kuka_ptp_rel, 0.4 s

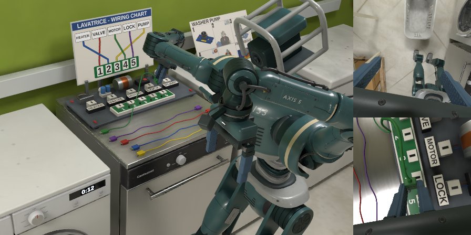R joints 105 63 94 78 -88 -96 -150, 43 -703 124, 40 7 -91, 16 -99 0, 19. L joints -23 141 47 79 135 -107 27, 418 295 476, 0 0 -100, 0 -100 0, 110. Torso joints 433. Base. Camera 950 920 1081, -45 -72 -53, -87 49 8

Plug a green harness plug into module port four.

R: PTP_REL {A1 4.78, A2 11.39, A3 6.22, A4 -11.33, A5 1.95, A6 -4.98, A7 1.12}
R: GRIP(0.0)
